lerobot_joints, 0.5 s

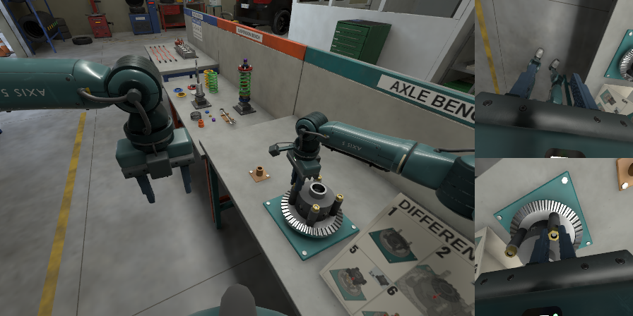R joints 75 29 -85 69 -101 83 119, 561 -182 141, 0 0 -100, 98 21 0, 16. L joints 111 40 -103 117 -75 84 -85, 386 133 310, 0 0 -100, 36 -93 0, 58. Torso joints 502. Base. Camera 114 0 619, 77 0 -64, 0 -100 0
{"right_j1.pos": 75.5, "right_j2.pos": 28.9, "right_j3.pos": -85.5, "right_j4.pos": 69.3, "right_j5.pos": -100.7, "right_j6.pos": 83.1, "right_j7.pos": 118.6, "right_grip.pos": 15, "left_j1.pos": 111.4, "left_j2.pos": 40.1, "left_j3.pos": -102.7, "left_j4.pos": 116.5, "left_j5.pos": -74.9, "left_j6.pos": 84.3, "left_j7.pos": -85.3, "left_grip.pos": 53, "t1.pos": 501.6, "forward.pos": 0.0, "left.pos": 0.0, "turn_left.pos": 0.0}

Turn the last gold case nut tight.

{"right_j1.pos": 74.6, "right_j2.pos": 28.7, "right_j3.pos": -83.8, "right_j4.pos": 69.1, "right_j5.pos": -102.2, "right_j6.pos": 83.9, "right_j7.pos": 148.2, "right_grip.pos": 0, "left_j1.pos": 111.4, "left_j2.pos": 40.1, "left_j3.pos": -102.7, "left_j4.pos": 116.5, "left_j5.pos": -74.9, "left_j6.pos": 84.3, "left_j7.pos": -85.3, "left_grip.pos": 53, "t1.pos": 501.6, "forward.pos": -0.1, "left.pos": 0.0, "turn_left.pos": 0.0}
